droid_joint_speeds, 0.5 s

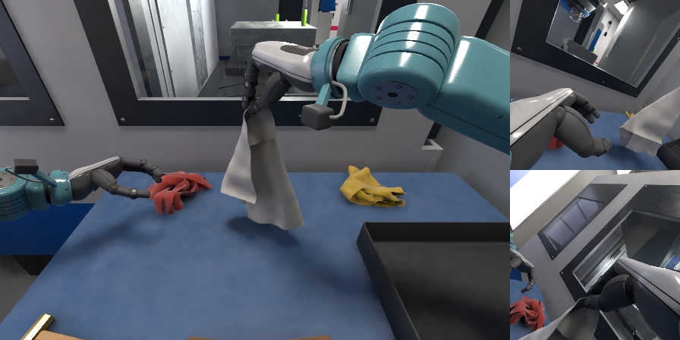R joints 106 34 -69 111 52 -51 47, 582 6 332, 46 41 -79, 59 53 61, 0, tips 14 39 126, 21 48 125, 6 50 125. L joints 76 66 -70 91 150 -33 1, 590 219 156, -8 -94 -33, -100 9 -1, 42, tips 15 -18 124, 22 -75 125, 4 -75 125. Torso joints 200. Base. Head 0 36. Camera 203 0 469, 81 0 -58, 0 -100 0

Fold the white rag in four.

[0.04, -0.05, 0.01, -0.02, -0.09, -0.14, 0.12, 1.00, 0.000, 0.000, 0.000, 0.000, 0.000, 0.000, 0.000, 0.000, 0.000, 0.12, 0.12, -0.04, 0.32, -0.60, 0.22, 0.18, 0.54, 0.000, 0.000, 0.000, 0.000, 0.000, 0.000, 0.000, 0.000, 0.000, -0.001, 0.000, 0.000, 0.000, 0.00, 0.00]
